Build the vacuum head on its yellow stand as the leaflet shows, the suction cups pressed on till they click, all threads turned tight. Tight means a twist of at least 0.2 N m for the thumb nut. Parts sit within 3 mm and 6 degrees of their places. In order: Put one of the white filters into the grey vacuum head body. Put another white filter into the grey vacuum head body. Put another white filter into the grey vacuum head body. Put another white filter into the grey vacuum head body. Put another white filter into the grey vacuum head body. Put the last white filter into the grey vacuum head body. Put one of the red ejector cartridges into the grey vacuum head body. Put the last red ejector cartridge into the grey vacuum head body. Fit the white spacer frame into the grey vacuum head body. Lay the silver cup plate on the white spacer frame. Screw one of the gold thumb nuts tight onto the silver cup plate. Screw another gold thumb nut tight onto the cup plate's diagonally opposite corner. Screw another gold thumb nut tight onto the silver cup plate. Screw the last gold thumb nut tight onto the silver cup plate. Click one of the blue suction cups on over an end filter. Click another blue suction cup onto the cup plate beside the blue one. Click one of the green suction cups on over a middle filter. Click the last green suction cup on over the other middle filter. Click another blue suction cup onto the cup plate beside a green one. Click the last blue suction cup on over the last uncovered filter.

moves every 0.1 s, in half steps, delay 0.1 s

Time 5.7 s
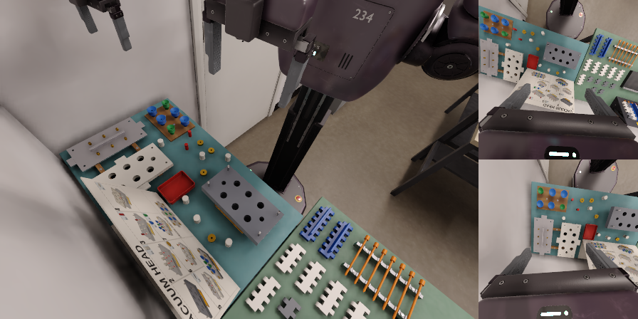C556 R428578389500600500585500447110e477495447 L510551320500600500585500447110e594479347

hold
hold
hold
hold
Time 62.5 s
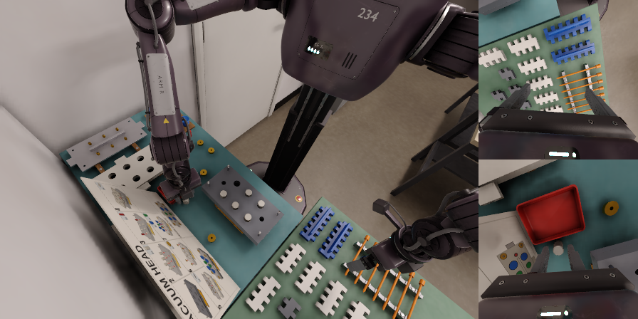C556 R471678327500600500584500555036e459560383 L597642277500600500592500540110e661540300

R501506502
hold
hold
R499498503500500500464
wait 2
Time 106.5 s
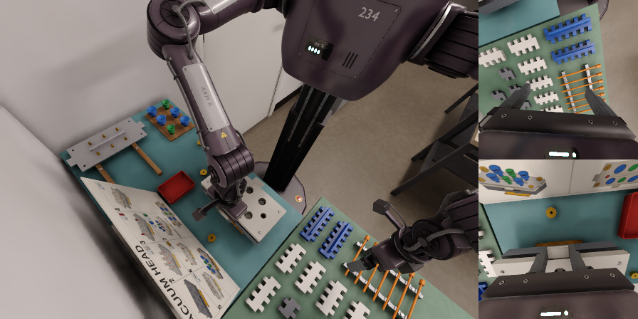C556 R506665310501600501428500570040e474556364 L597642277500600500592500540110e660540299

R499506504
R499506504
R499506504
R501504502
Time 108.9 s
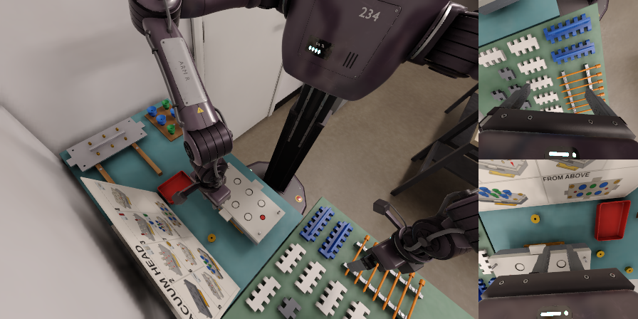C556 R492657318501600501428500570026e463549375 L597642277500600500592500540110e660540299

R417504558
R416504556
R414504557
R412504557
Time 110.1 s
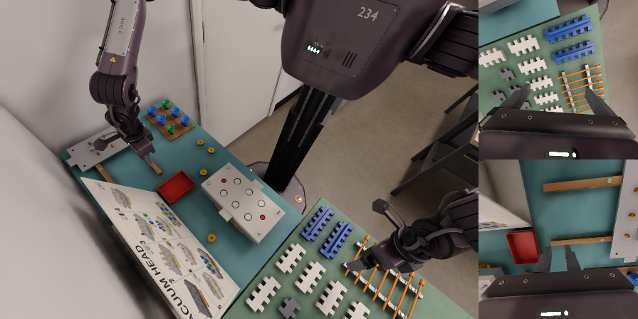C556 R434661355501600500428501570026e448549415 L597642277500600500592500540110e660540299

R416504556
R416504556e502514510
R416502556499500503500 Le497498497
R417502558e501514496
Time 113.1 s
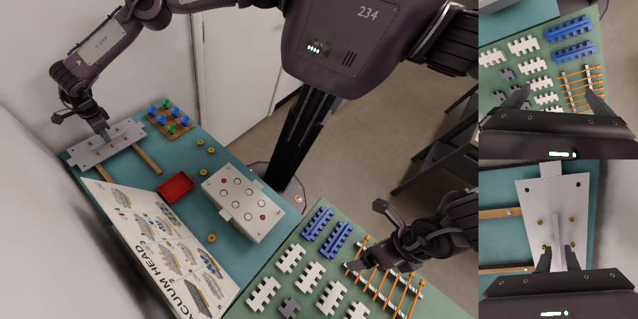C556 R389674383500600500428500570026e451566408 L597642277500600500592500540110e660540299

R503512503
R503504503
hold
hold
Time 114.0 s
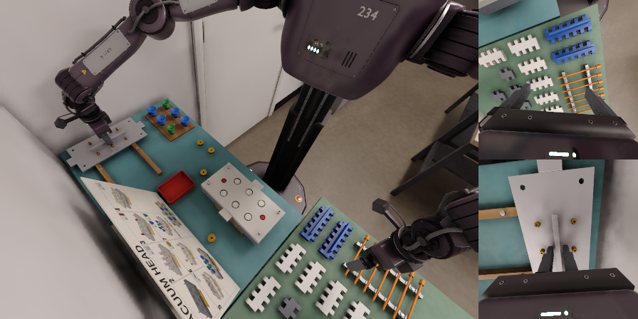C556 R389678383500600500428500570011e453569406 L597642277500600500592500540110e660540299

hold
R505492502
R505478502
R504462501
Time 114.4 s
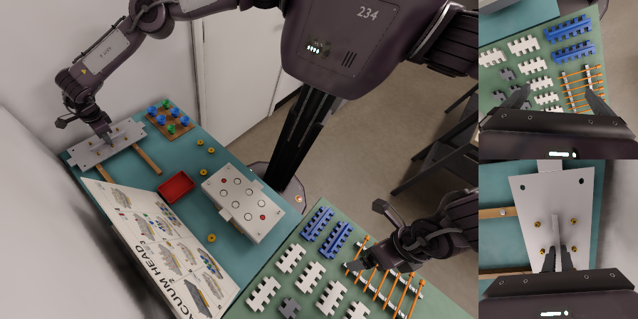C556 R389677383501600500428500569010e452569406 L597642277500600500592500540110e660540299

R510450498
R527440492
R545432484
R558432477500504500500
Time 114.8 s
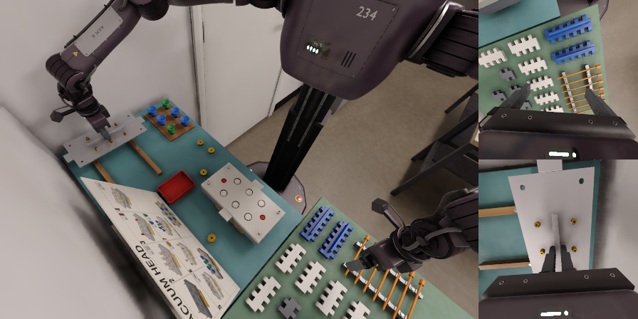C556 R392667382500600500428500570010e449560414 L597642277500600500592500540110e660540299

R564438472500510500500
R568444469500516500500
R571450468499522498500
R575458466499526498500
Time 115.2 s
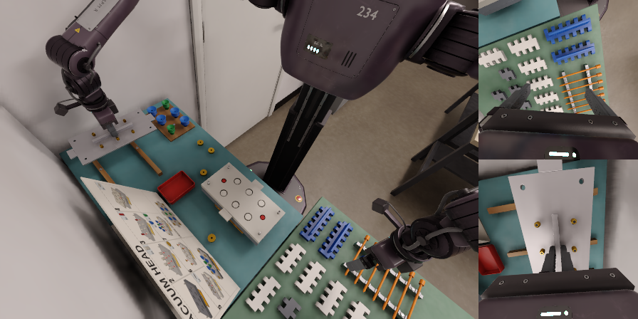C556 R406655376500600500435500576010e448551426 L597642277500600500592500540110e660540299

R580466467500530500500
R579474465500530500500
R581484464499528498500
R581492466499528498500
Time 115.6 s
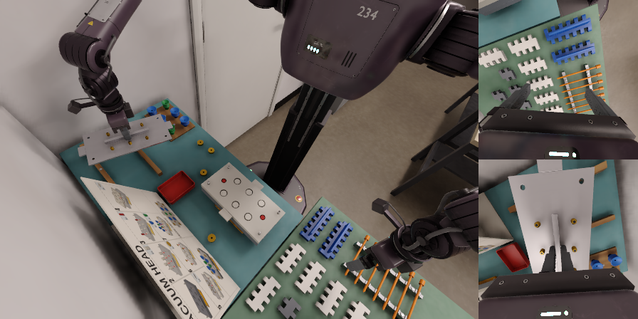C556 R422649368500600500454500589010e448549431 L597642277500600500592500540110e660540299

R580494467500530500500
R580494467500530500500e497498474
R579494465500530500500
R579494465500530500500
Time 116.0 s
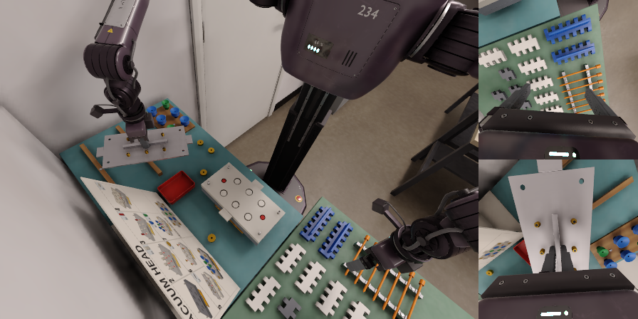C556 R442649359500600500479500598010e448550427 L597642277500600500592500540110e660539299

R580496467500528500500
R580494467499528498500
R580494467499530498500
R577494466500530500500e502506446
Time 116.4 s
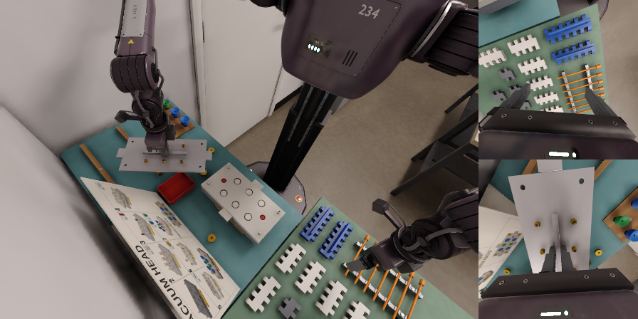C556 R457649352500600500499500600010e448551421 L597642277500600500592500540110e660539299

R578496468500530500500e504504441
R577494466500530500500
R579494465499528498500
R578496468499528498500
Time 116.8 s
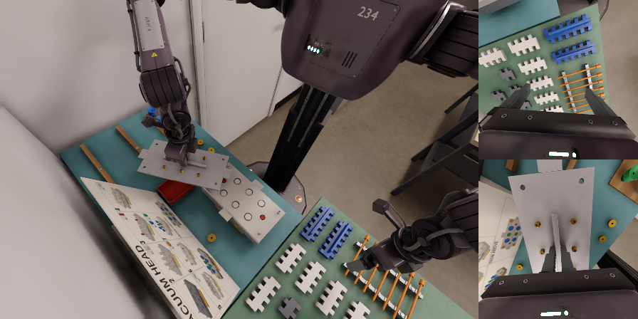C556 R473649344500600500522500597010e449553410 L597642277500600500592500540110e660540299

R578494470500528500500e517508434
R580494467500530500500e520492427
R578496468500530500500e525494427
R577494466500528500500e528496430
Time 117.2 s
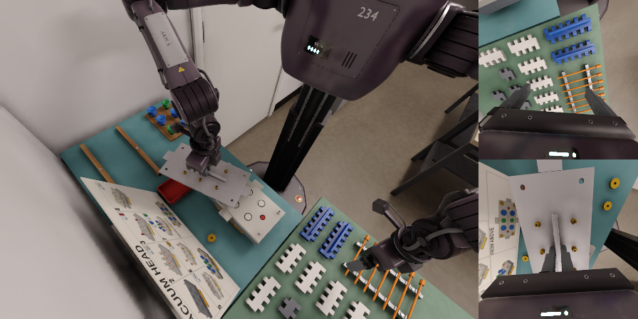C556 R490649337500600500544500590010e452554396 L597642277500600500592500540110e660540299

R578494468499528498500e536496428
R576494468498528501500e539496431
R574494469498526501500e543490431
R568496471499520498500e546490434
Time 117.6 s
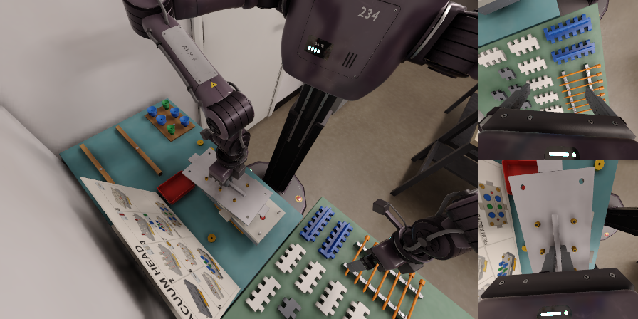C556 R510649328500600500565500576010e462553377 L597642277500600500592500540110e660540299

R558500477499512498500e541502449
R543504484e530506466
R523510492
R508514499500500500500
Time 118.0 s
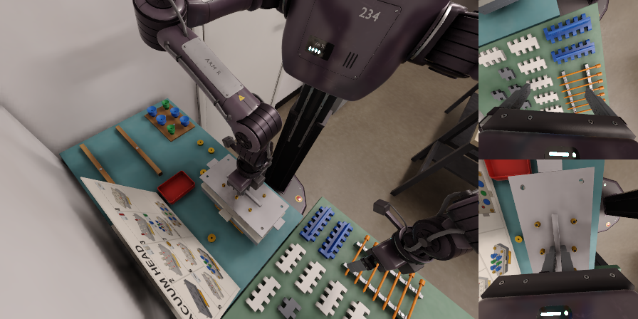C556 R519651324500600500569500573010e468553370 L598642277500600500592500540110e660540299

R499514503
R499512503
R501510504
R501504504
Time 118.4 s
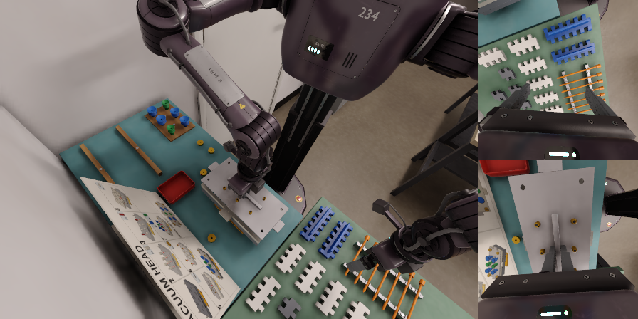C556 R519655323500600500569500573010e469556369 L597642277500600500592500540110e660540299

R501498502500502500500
R499496503
hold
hold
hold
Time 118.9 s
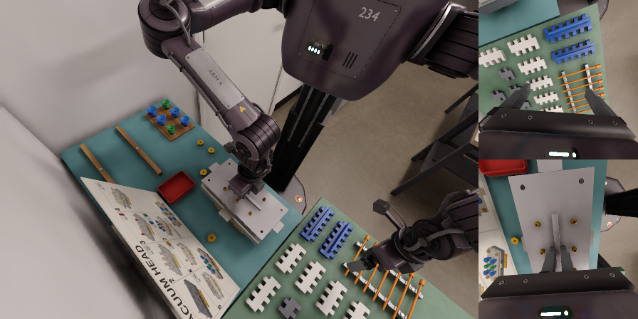C556 R519656323500600501569499572010e469557369 L597642277500600500592500540110e660540299

hold
R498496505
hold
hold
R499494503
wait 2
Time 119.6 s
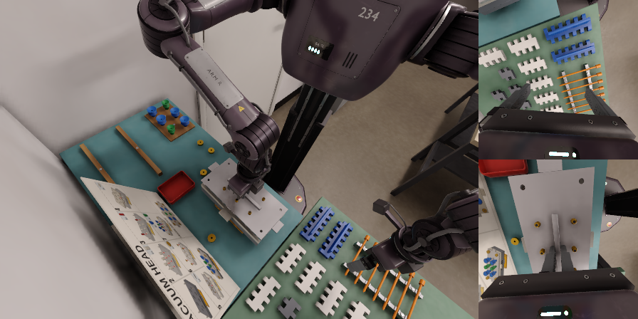C556 R519656324500600501569499572010e469557369 L597642277500600500592500540110e660540299

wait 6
R499496504498500501500
R499500504
R499504503
R499504503
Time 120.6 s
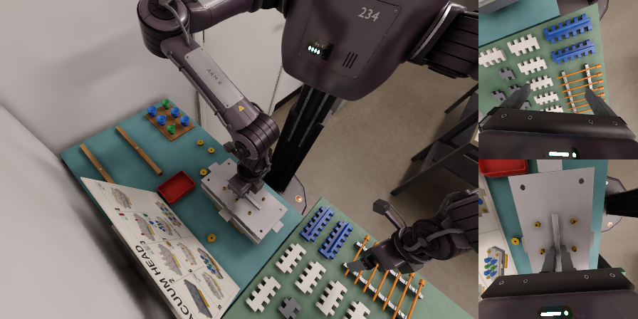C556 R519656324500600500569500572010e469557369 L597642277500600500592500540110e660540299

R499504503
R499504504
R499504504
R501504502
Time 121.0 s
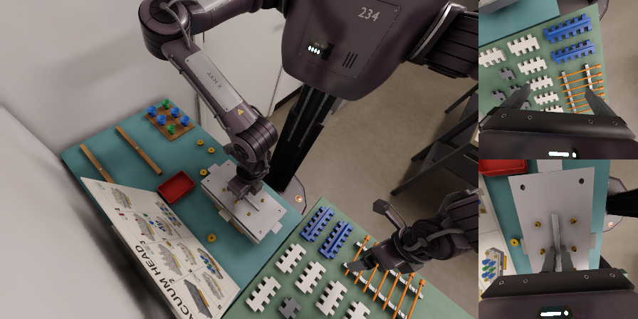C556 R519658324500600500569500572010e469558369 L597642277500600500592500540110e660540299

R501504502
R499504504
R499504504
R499504503
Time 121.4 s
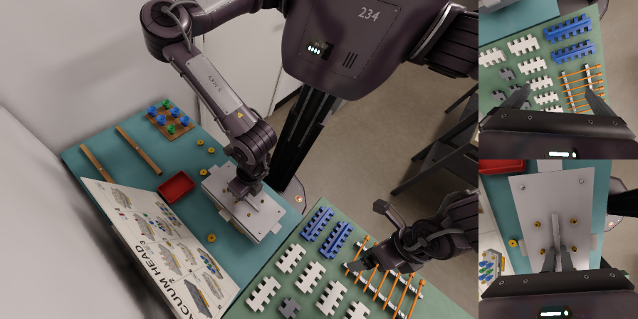C556 R519661324500600500569500572010e470559369 L597642277500600500592500540110e660540299

hold
R499498503
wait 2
R499500503500500500512
hold
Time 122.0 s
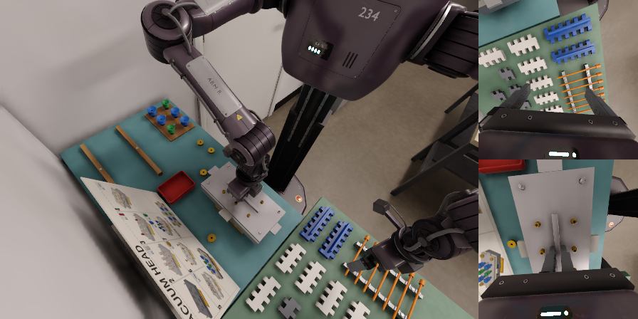C556 R519662324500600500569500572010e470560369 L597642277500600500592500540110e660540299

hold
hold
hold
hold
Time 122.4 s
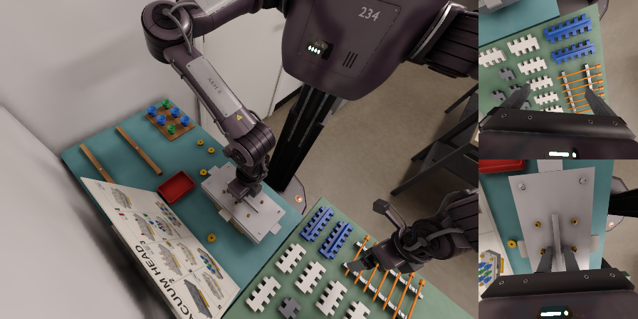C556 R519662324500600500569500572022e470560369 L597642277500600500592500540110e660540299

R501490504
R501478504
R494466513500494500518
R484458531500482500500
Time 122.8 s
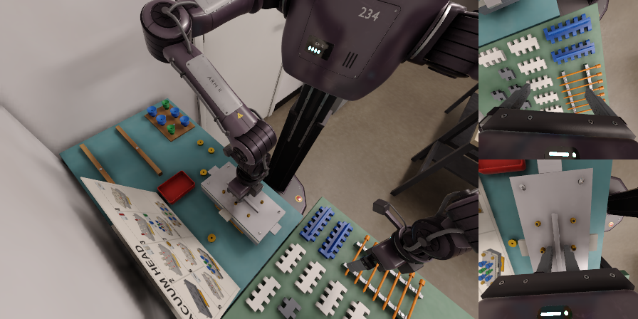C556 R519660324500600500569500572022e470559369 L597642277500600500592500540110e660540299

R474464556500466500500
R461486580500448500500e452470556
R453504594500438500500e452478566
R450510597500436500500e454482574
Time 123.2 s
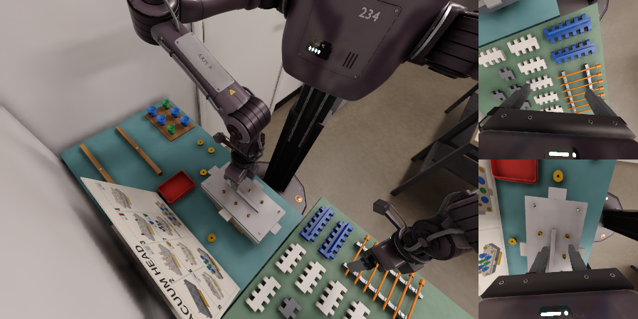C556 R513653335500600500549500587040e462553377 L598642277500600500592500540110e660540299

R452510598500436500500e460482578
R452510596500434500500
R453514594500432500500
R455518588500430500500e475508601
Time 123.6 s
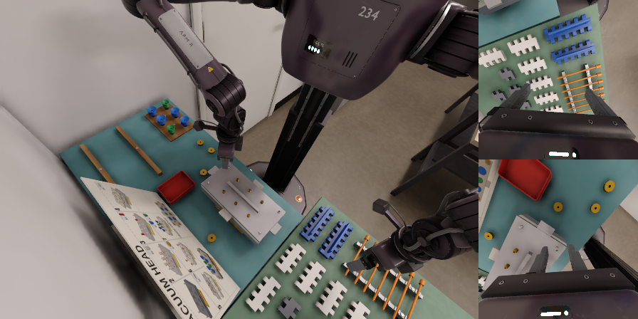C556 R503656356500600499502501600040e452549396 L597642277500600500592500540110e660540299

R462522582500428500500e484524604
R465526574501430502500e492526594
R468536565501446502500e499530585
R470550558e505530573
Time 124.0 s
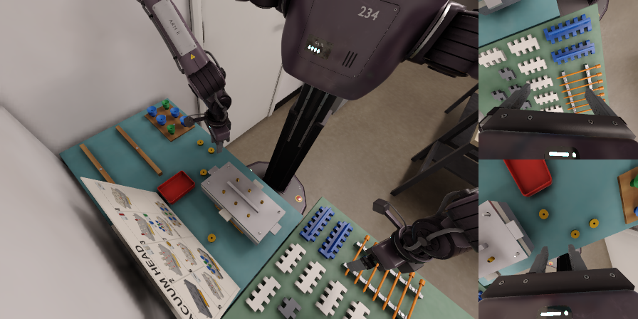C556 R493662375500600500446500584040e448554423 L597642277500600500592500540110e660540299

R476558545500494500500e508528550
R488554526e505526519
R496542512
R499528504
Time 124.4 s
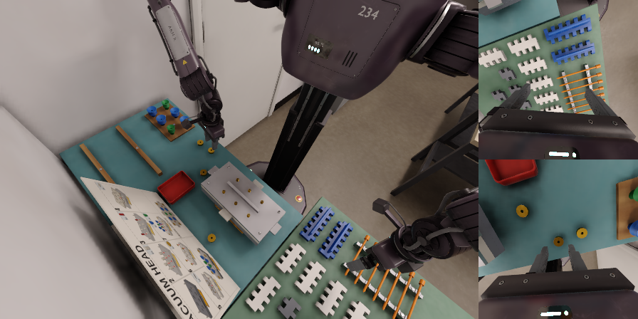C556 R489672383500600500441500581040e449559429 L597642277500600500592500540110e660540299

R503514501
R503506501
R501500502
hold
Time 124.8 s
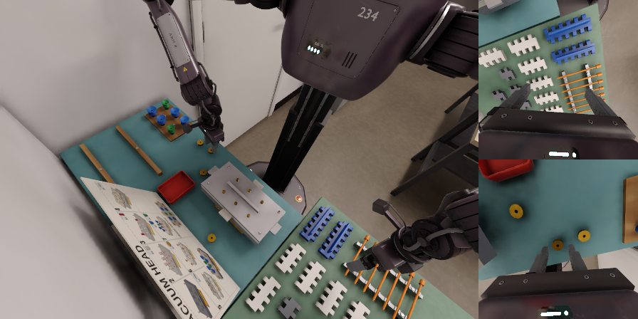C556 R489677383500600500441500581040e449561428 L597642277500600500592500540110e660540299

hold
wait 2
R502500499
hold
hold
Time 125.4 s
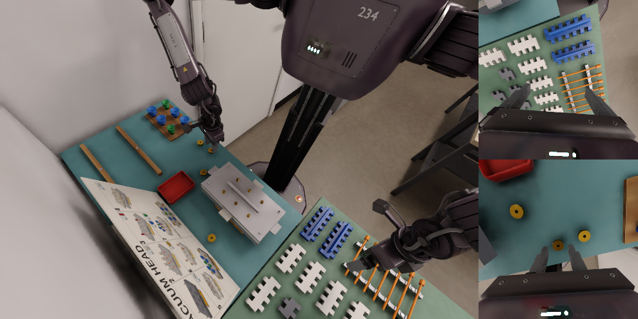C556 R489677383500600500441500581040e449561428 L597642277500600500592500540110e660540299

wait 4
R501506502
R501516502
R501526502
R501528502
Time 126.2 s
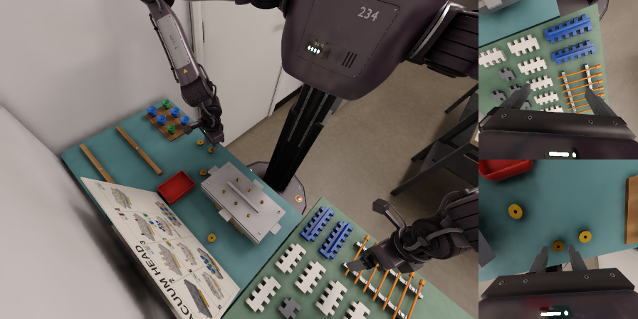C556 R489678383500600500441500581040e449562427 L597642277500600500592500540110e660540299

R501522502
R501514502500500500460
R501506502
hold
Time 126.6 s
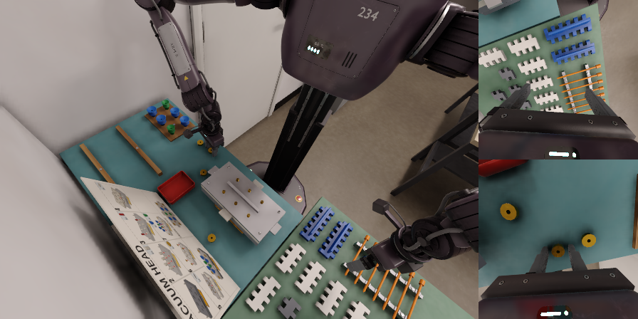C556 R489684383500600500441500581040e450564425 L597642277500600500592500540110e660540299

hold
hold
hold
R501498502
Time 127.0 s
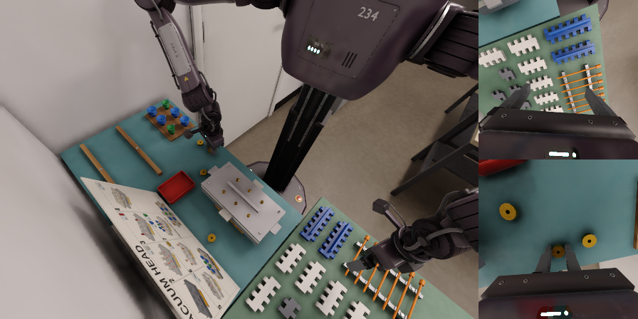C556 R489684383500600500441500581025e450564425 L597642277500600500592500540110e660540299

R501486502
R500474500500498500500
R504460492500490500500
R508450487500478500500
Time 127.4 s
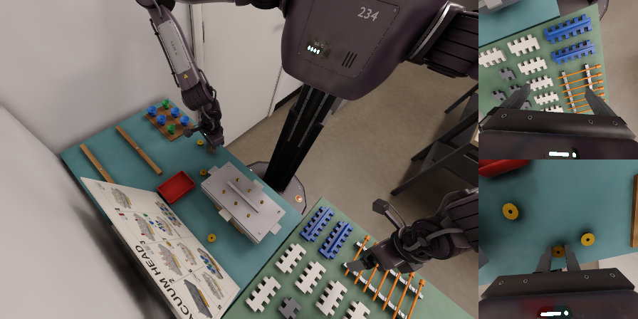C556 R489681383500600500441500581025e449563426 L597642277500600500592500540110e660540299

R510456481500458500500
R511470479500440500500e496486472
R511476477500432500500e497486463
R512476474500432500500
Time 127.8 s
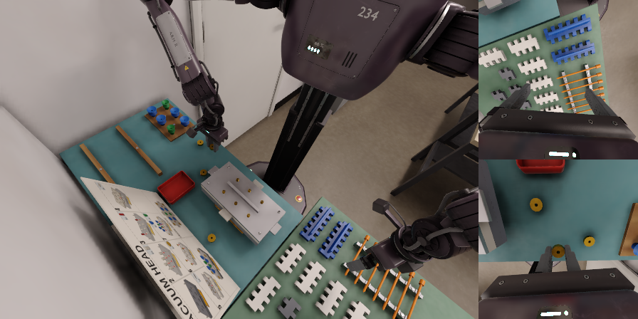C556 R491672379500600500419500559025e449559424 L597642277500600500592500540110e660540299

R514476474500432500500
R516476473500432500500
R516476473500432500500
R513476472500432500500e501482457
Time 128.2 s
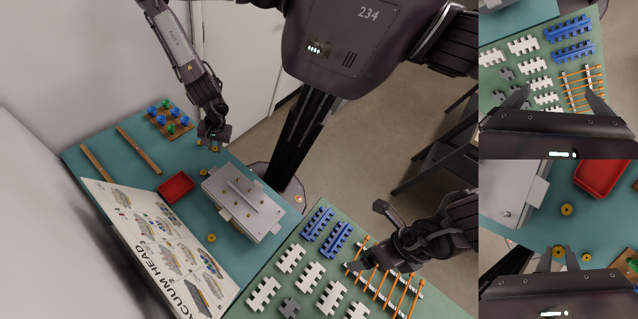C556 R494667373500600500401500510025e448557417 L597642277500600500592500540110e660540299

R513476472500432500500
R513476472500432500500
R514476474500432500500
R514474474500432500500
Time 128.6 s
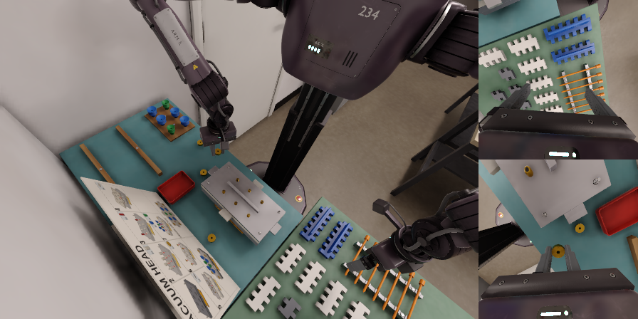C556 R497662366500600500409500459025e449553408 L597642277500600500592500540110e660540299

R514474474500432500500
R513476472499432498500e508474463
R514478474499432498500
R512480474500432500500
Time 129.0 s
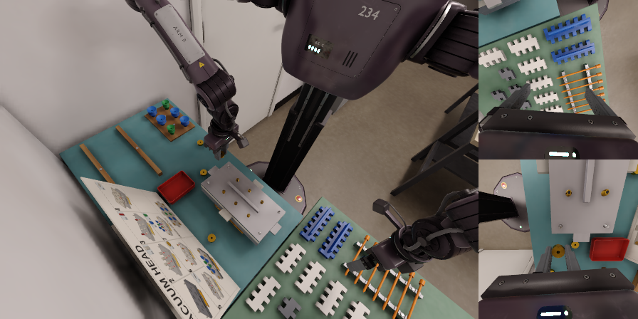C556 R500657360500600500442500419025e451549400 L597642277500600500592500540110e660540299

R511484479498436501500
R509488484498444501500
R509492488500456500500
R507498489500468500500
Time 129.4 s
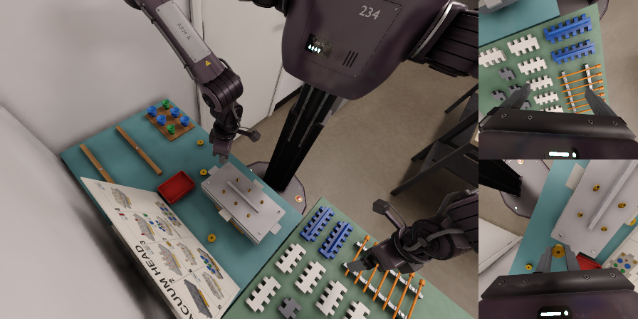C556 R502653354500600500490500400025e453545393 L597642277500600500592500540110e660540299

R505506490500482500500
R502516495
R502518499
R501514502
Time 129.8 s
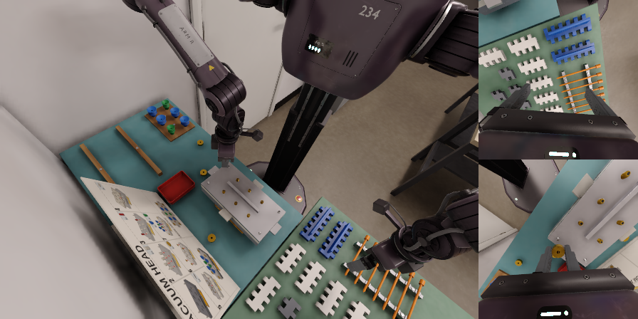C556 R503655352500600500502500400025e454546391 L597642277500600500592500540110e660540299

hold
hold
hold
hold
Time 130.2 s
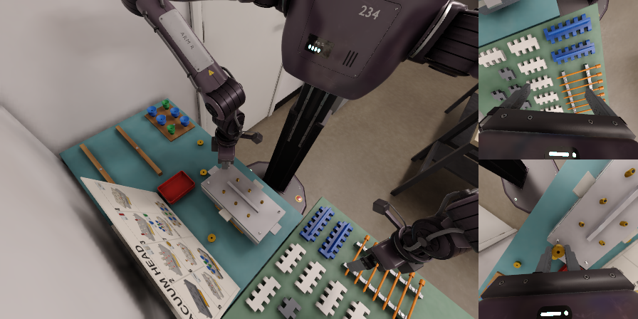C556 R503657352500600500502500400025e454547390 L597642277500600500592500540110e660540299

R499500503
hold
hold
R499498504
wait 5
R503500501
R505500502
